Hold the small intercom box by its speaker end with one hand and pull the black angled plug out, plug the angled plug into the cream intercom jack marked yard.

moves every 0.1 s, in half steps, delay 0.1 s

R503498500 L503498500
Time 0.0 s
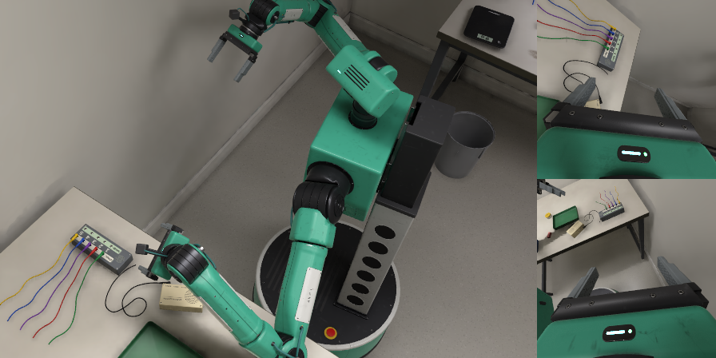C553 R488824587447563444430505572110e568836681 L451848447454568557541459582110e538875388

R503494500 L503494500
R504486501e500488500 L504484501e499484499
R504472501e501474501 L503470503e500470500
R504458501e500460500 L503456503e500458500
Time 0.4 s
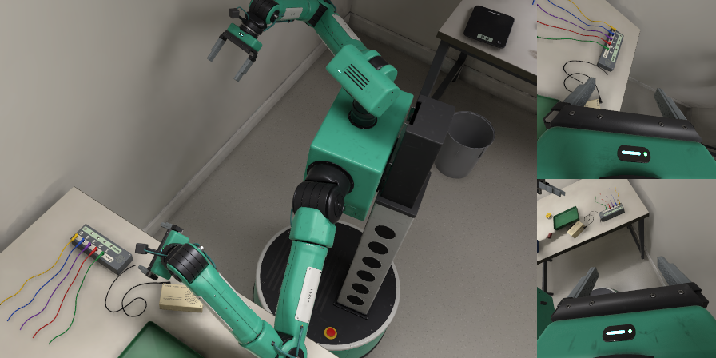C553 R488820587447563444430506572110e568832681 L451844447454568557541459582110e538872388

R504450501e499456499 L503448500e497452500
R501442501e496450499 L503440500e493446499
R501442501e496450499 L503442500e494446497
R503454500e500456500 L504454501e499454499
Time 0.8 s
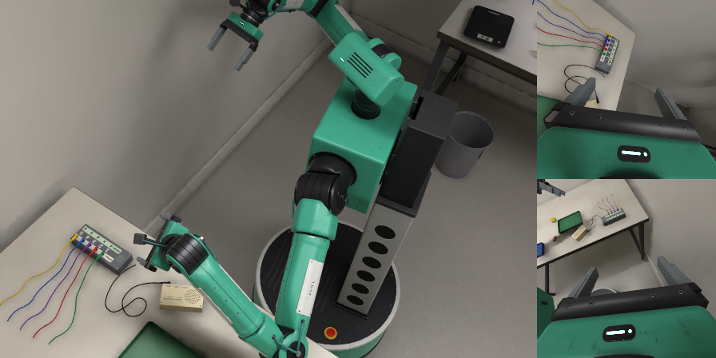C553 R488809587447563444430506572110e567822681 L451832447454568557541459582110e537861388

R504458501e500460500 L503458503e500458500
R503456503e500458500 L501454501e499456499
R501456501e500460500 L503456500e500456500
R503458500e500460500 L503458500e500458500
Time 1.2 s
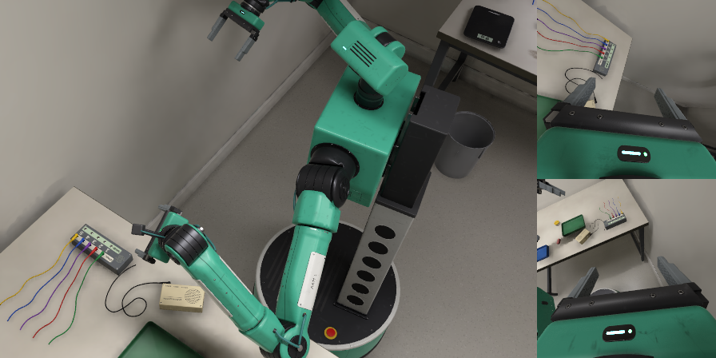C553 R488800587447563444430506572110e567813681 L451824447454568557541459582110e537852388

R503454500e500458500 L504454501e499456499
R504458501e500460500 L504456501e499456499
R504460501e500462500 L504458501e500458500
R504458501e500460500 L501456501e500456500
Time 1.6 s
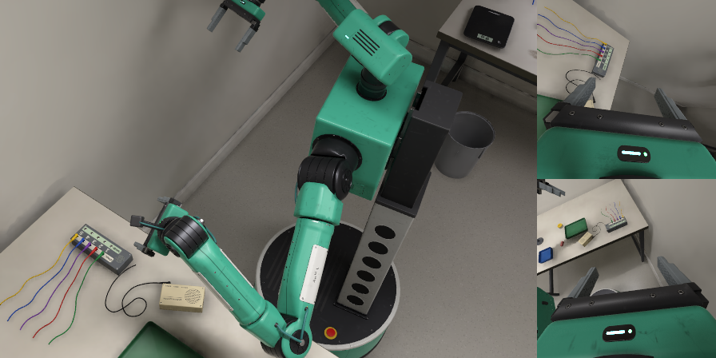C553 R488791587447563444430506572110e567804681 L451815447454568557541459582110e537844388

R504462501e501462501 L501462501e501460501
R504474501e503470500 L503474500e506470503
R501488501 L504486501e504484501
hold
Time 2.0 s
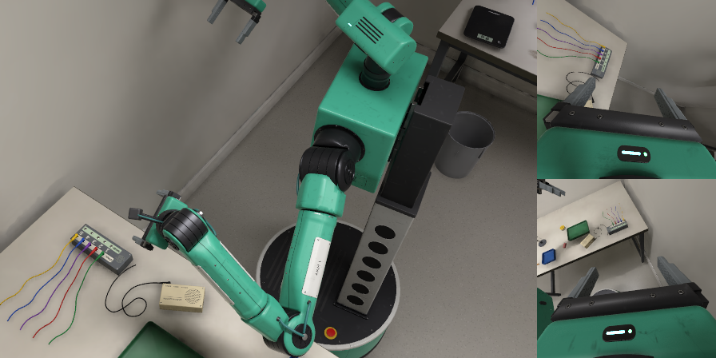C553 R488787587447563444430505572110e568798681 L451811447454568557541459582110e538837388

hold
R504496501
hold
R504498499500500500460 L506498500
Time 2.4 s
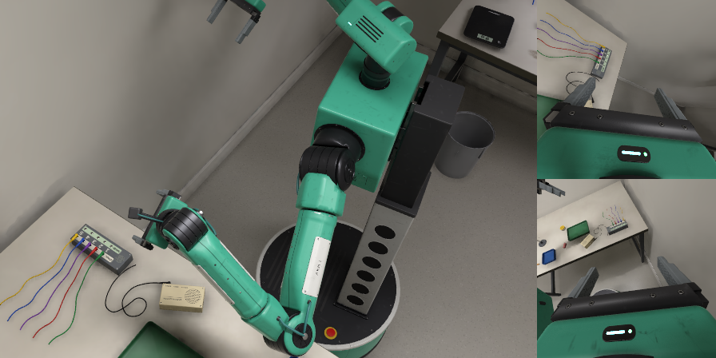C553 R488787587447563444430506572110e568798681 L451811447454568557541459582110e538837388

R500508486497502497460 L513514499496496501500
R495522469493506493460 L523538495493494501500
R489540449489510486460 L537564489487490501500
R485550433486512480463 L547584485484486501500
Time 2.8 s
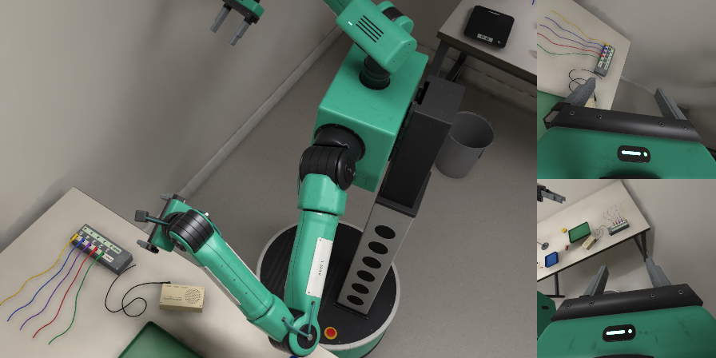C553 R487792581449564443434513574049e563800679 L455819446451570551537464585110e544843390

R484556423485514479500 L552594485482484501500
R482556422483514480500 L552596485482484501500
R484556423485514481500 L552596485482484501500e600544534
R482556425486514480500 L552596485482484501500e604538538
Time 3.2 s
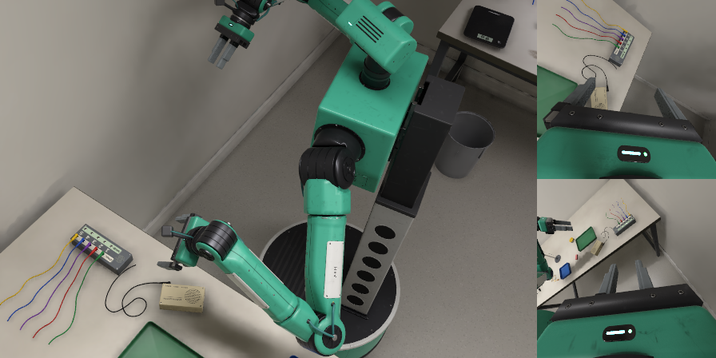C553 R482806562453565440446533578033e551805671 L467842442444576533526478594110e564855397

R484558423485514479500 L551596484482486501500e606534545
R484556423483514480500 L550596485483486503500e606528553
R482558425483514480500 L548598486483486503500
R484558423483514480500 L548598486482486501500
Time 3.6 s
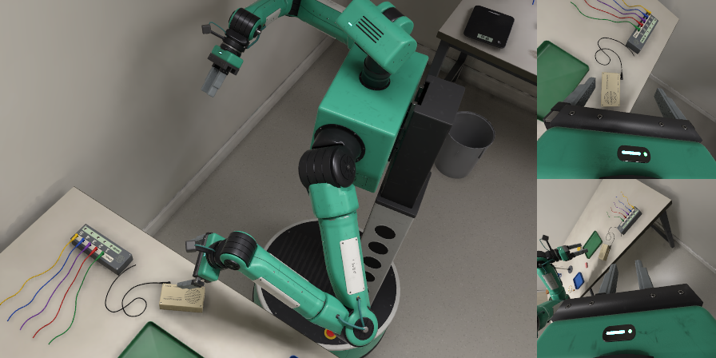C553 R477818546457565437461550577033e540813660 L477863438440578518516490598110e588862408

R482556425486514480500 L543598486484486501500
R482556425485512481500 L538600488486486500500
R485546439487510484500 L526584492490490501500
R491534456490508487500e482524464 L516562496493494501500
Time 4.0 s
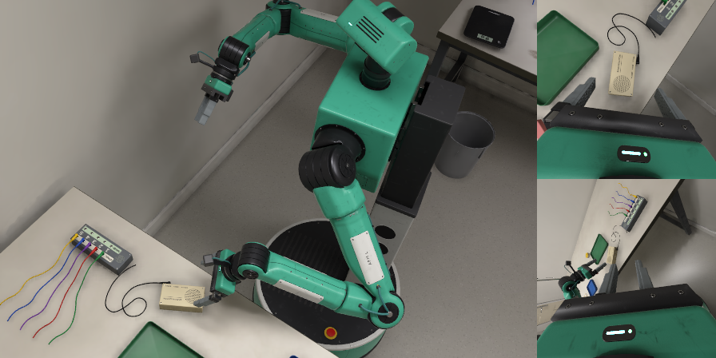C553 R474829532460564434473560575033e533822648 L483881436438579506508499600110e605865423

R496516476494506494500 L507532499
hold
hold
hold
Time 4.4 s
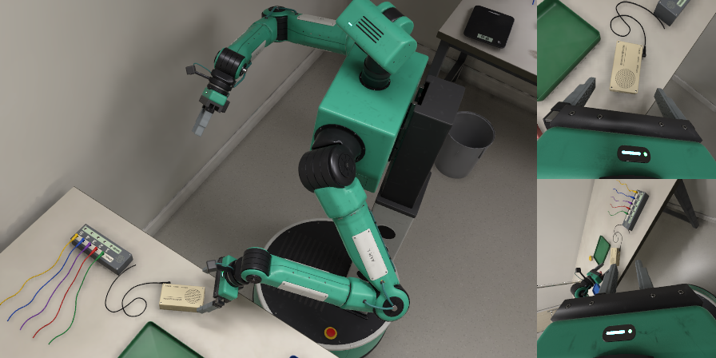C553 R473831529460563434477563574033e532824646 L483885436438579504507500600110e607866426

L501498501
hold
R506496503
L504496501
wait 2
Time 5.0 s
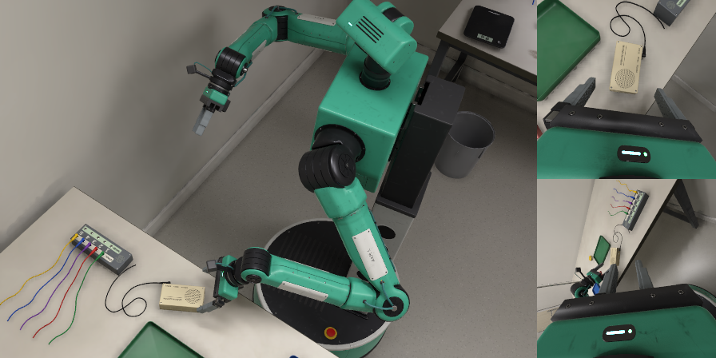C553 R473831529460563434477563574033e532823646 L484885436438579504507500600110e607866426

hold
L486530500500500500475
L469558500
R503498500 L466562500
L470550501
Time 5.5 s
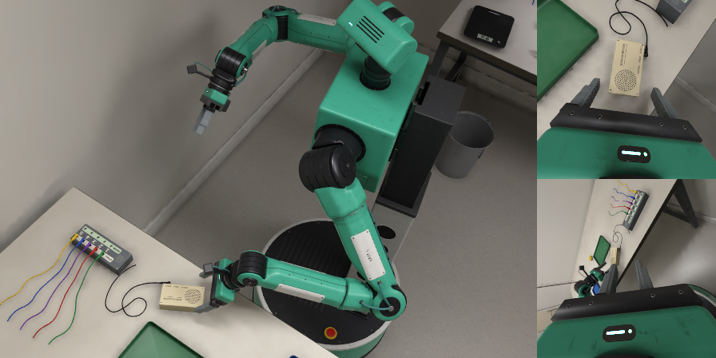C553 R473831529460564434477563574033e532823646 L479893436438579505507500600085e603870428

L479536501
L484524501
L493510501
L499502501
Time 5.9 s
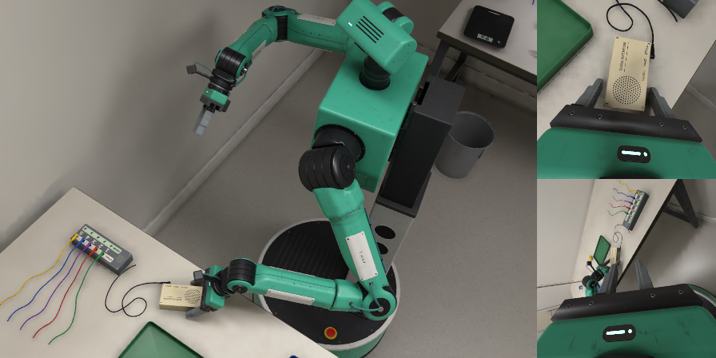C553 R473831529460564434477563574033e532823646 L474901436438579504507500600085e600873429

hold
L503498500500500500460
L503496500500498500460
L501496501500500500460
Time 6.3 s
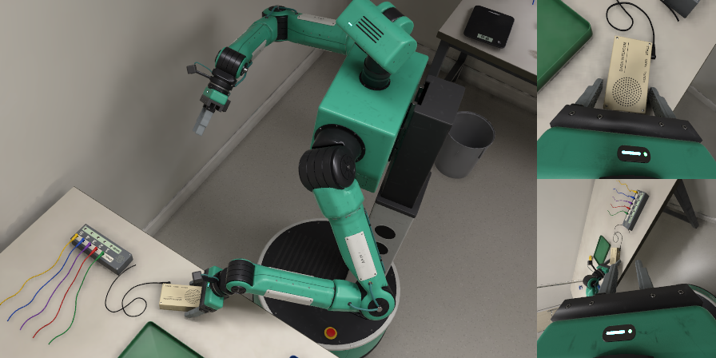C553 R473831529460564434477563574033e532823646 L474901436439579504507500600065e600873429

L501496501500500500490
L503498500500500500490
L503498500500500500490
hold
hold
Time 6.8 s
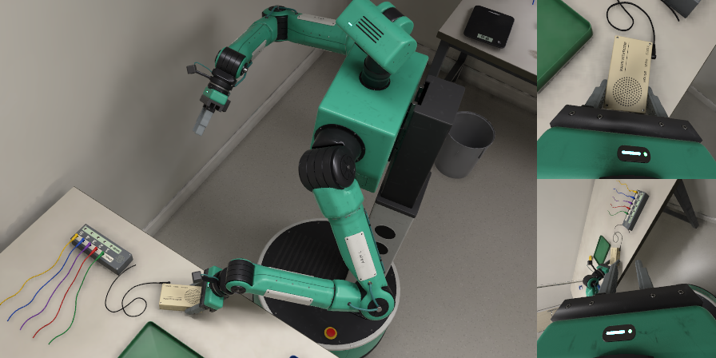C553 R473831529460564434477563574033e532823646 L474901436439579504507500600065e600873429

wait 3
R499510484497502494500 L501478504
R495524466493506490500 L500458511506502500500
R489542443489510486500 L497446523516508496500
R485552428486512483500 L494446534523514495500
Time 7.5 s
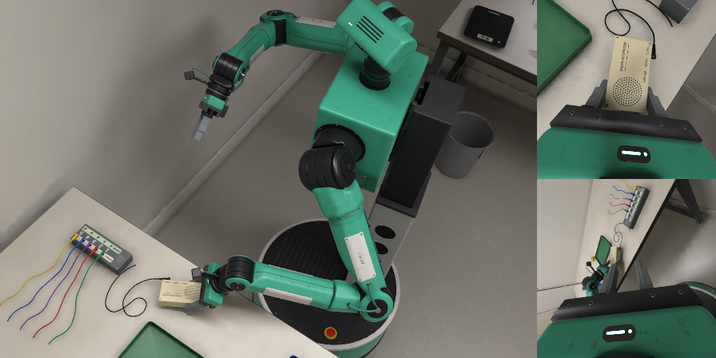C553 R472836522462563432484568572033e530828640 L474894438440579510509495599065e597872425

R484558423486512480500 L493454541528516495500
R484558423485514479500 L494466542528516495500e468490467
R484560423485514479500 L495476544528516495500
R485558425485512481500 L495480544528516495500
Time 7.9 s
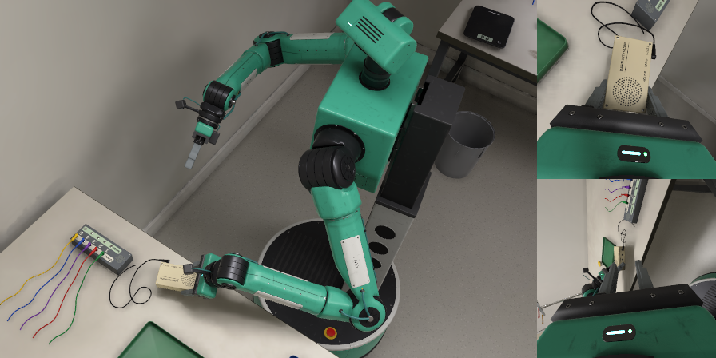C553 R468848506465561429502576565033e527838625 L472887447447578532520474595065e590870419

R484560426486512483500 L495482544530516493500
R482560428487512484500e499538428 L495484541530516493500
R482564428487512484500e502534428 L495486541528516495500
R482564433489510486500 L495488541527516496500
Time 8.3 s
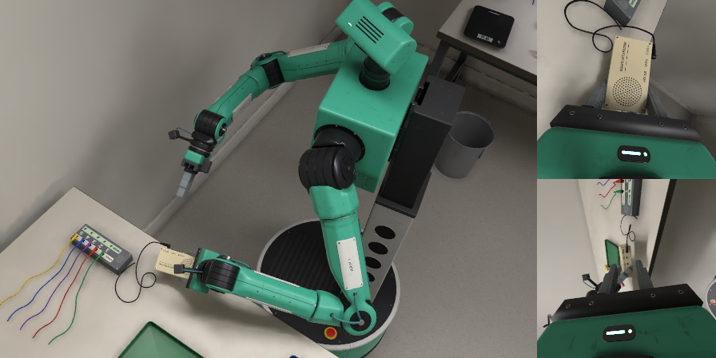C553 R463864488467558426519581555033e527847610 L471884457457570557530452582065e584871417

R486554449493508490500 L497490534524514496500
R492538466496504496500 L498492524517510497500
R496520484 L501494513
R500506497 L503496506503500500500
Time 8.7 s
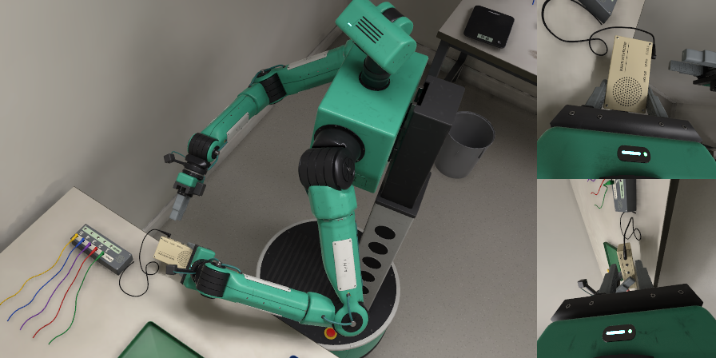C553 R461871481468558425523582553033e528851601 L470883461462565566533443575065e580872417

hold
hold
R495506483500502500489
R486516466
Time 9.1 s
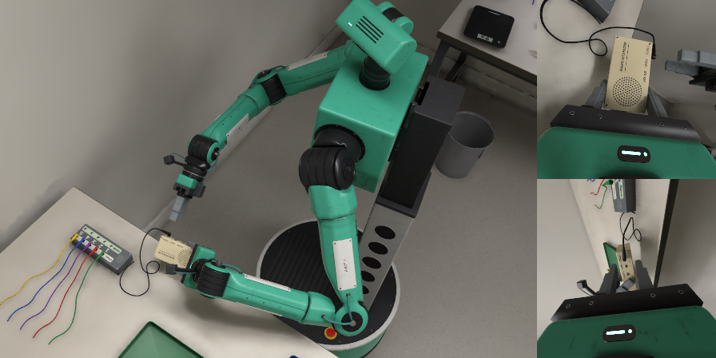C553 R460872479467557425523582552022e528851600 L470883461462565566533443575065e580872417

R485520462499500499500
R488518470
R492512480 L503496500
R496508487
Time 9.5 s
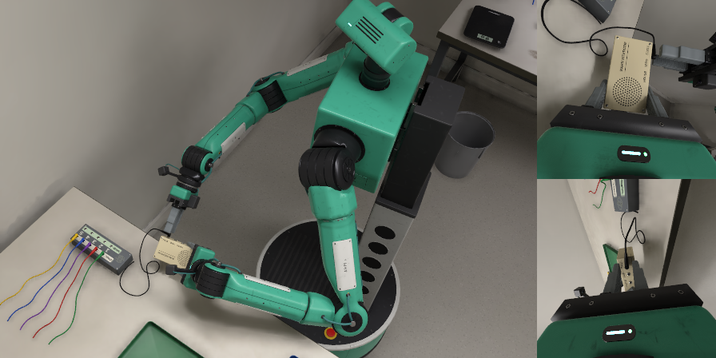C553 R457876473468557425524582552022e527851592 L470883461462565566533443575065e580872417

R500504494
hold
hold
R503498503500500500478
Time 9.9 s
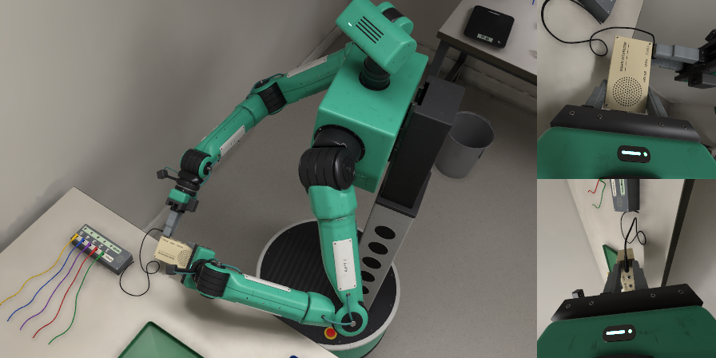C553 R457877472468557425524582552022e527851591 L470883461462565566533443575065e580872417

hold
R503496500
hold
hold
hold
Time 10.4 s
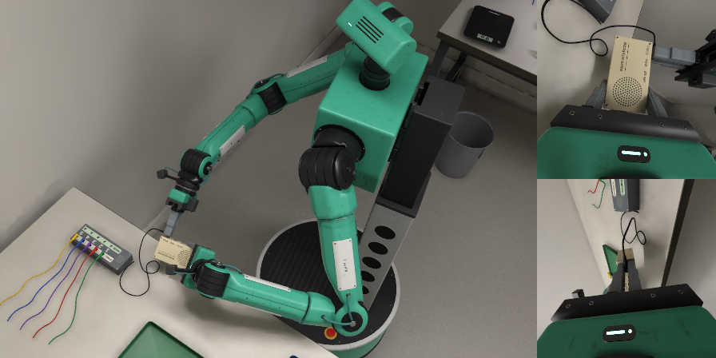C553 R457877472468557425524582552007e527851591 L470883461462565566533443575065e580872417

R506494509500502503500
R508488514500504503500
R510484518500504503500
R510482521503504503500
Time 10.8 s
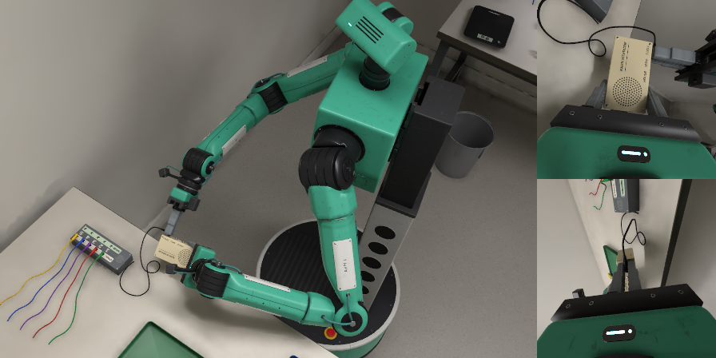C553 R457875474465557426524582552007e527852593 L470883462462564567535442574065e580872417

R512480524
R514480523500500500500
R518488510499498499500
R523496497499496499500
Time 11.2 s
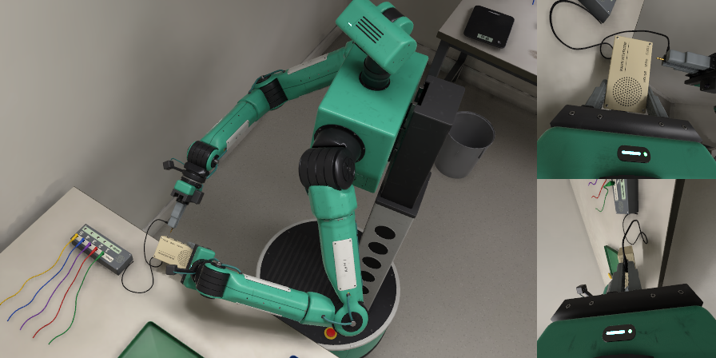C553 R460872478465557426524582552007e528852597 L470883461462565566533443575065e580872417

R526502483497496497500
R521506476497496497500
R513506485
hold
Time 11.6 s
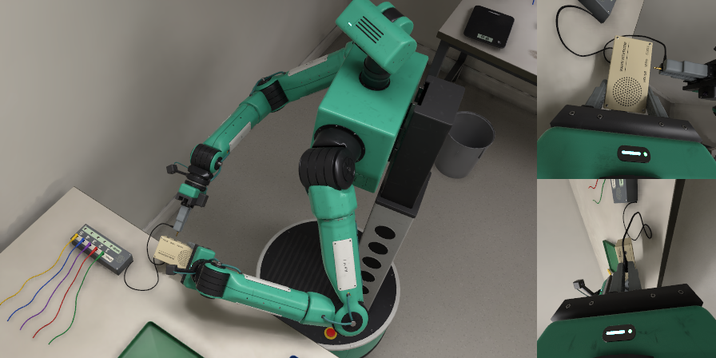C553 R464874474467557425524582552007e529853595 L470883461462565566533443575065e580872417

R503498503
hold
R503498500
R501500496
R499504490501498499500e492490489
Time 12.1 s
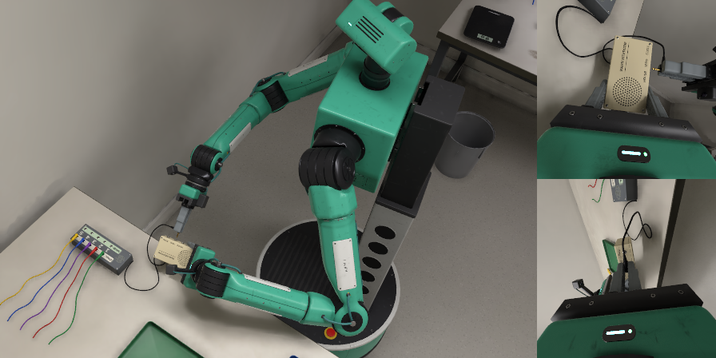C553 R463874473467557425524582552007e529853595 L470883461462565566533443575065e580872417

R496506487e490488484
R496508487
R500504492
hold
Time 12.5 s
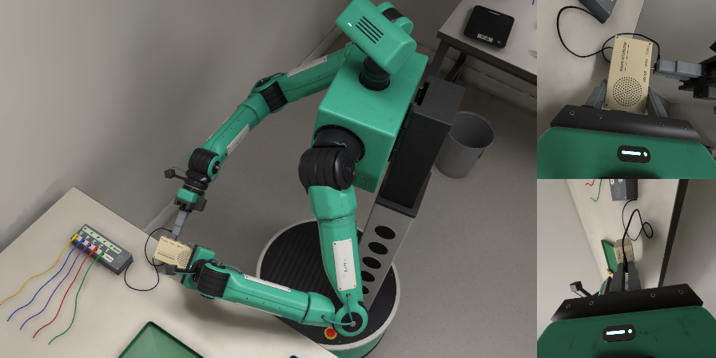C553 R462876471469558425524582553007e528852592 L470883460462565565532443576065e580872417

hold
R500504492
R497508486
R496512482499498499500
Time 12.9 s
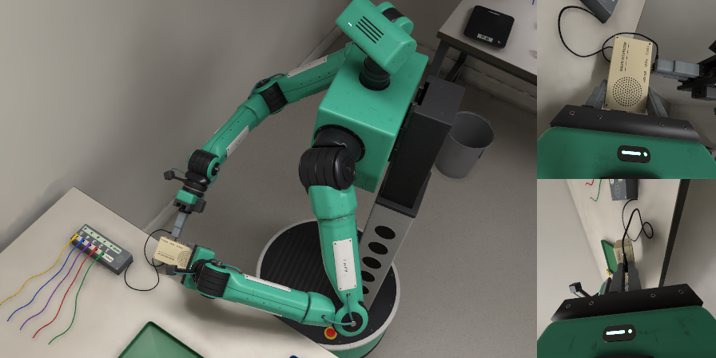C553 R462876470469558425524582553007e528852591 L470884460461565565531443576065e580872417

R495512480499496499500
R495514480499494499500e492488474
R496512482499496499500e487482479
R497510486500498497500e487482484
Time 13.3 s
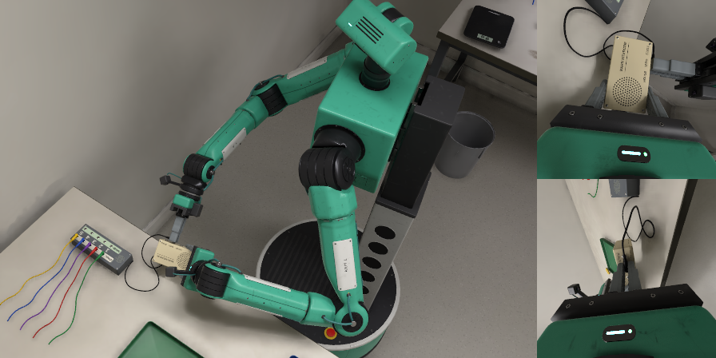C553 R461878468472557423523582552007e526850589 L469884459460567563528444578065e580872417

R500508489e489484489
R504500499501504501500e494490500
R508492509501506504500
R510488513503506506500
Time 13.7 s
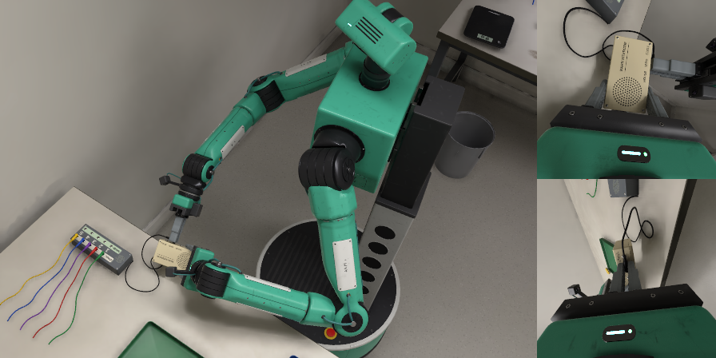C553 R461877469471558424524582553007e525848591 L470884460461566564530443576065e580872417

R510486513501506504500
R507490510500504503500
hold
hold
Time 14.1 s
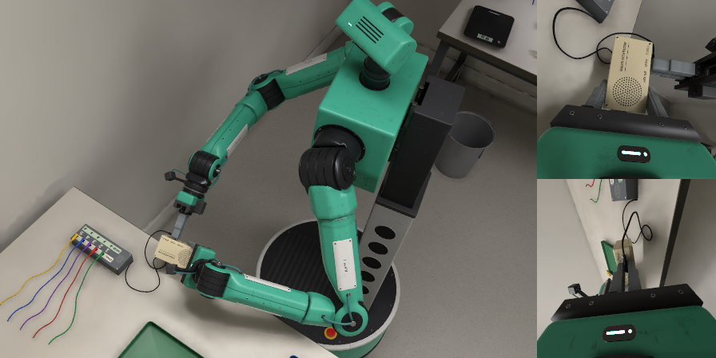C553 R462876470467558425524582553007e525849593 L470883461462564567534442575065e580872417

R504494504 L501500499
R504494504500500500510
R503496500500500500507
R500500497500498500516
R500502497
